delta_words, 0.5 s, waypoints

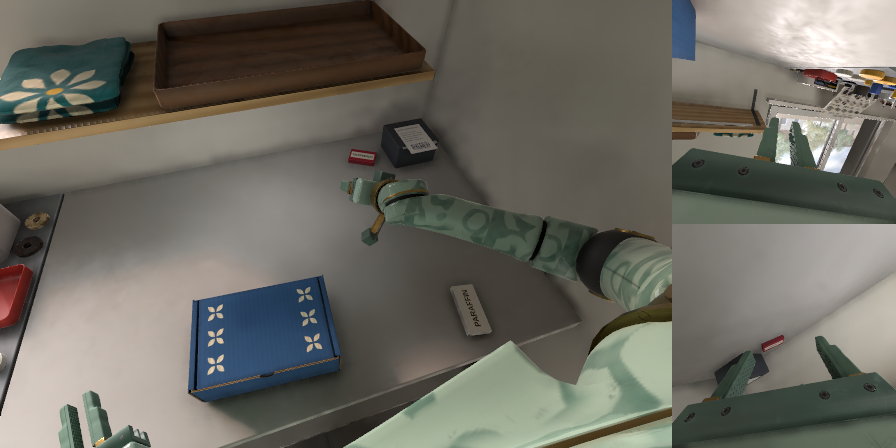R 64 527 523, -26 60 76, -95 -31 -7, 85. L -338 491 78, -61 10 78, -79 1 -62, 16. Base. Camera 622, 0 78 62, 100 0 0

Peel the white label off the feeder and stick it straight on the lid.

R right 91 down 3 away 61 tipaway 2 cw 17 tipleft 29 close 33 L right 1 tipaway 0 B500500500
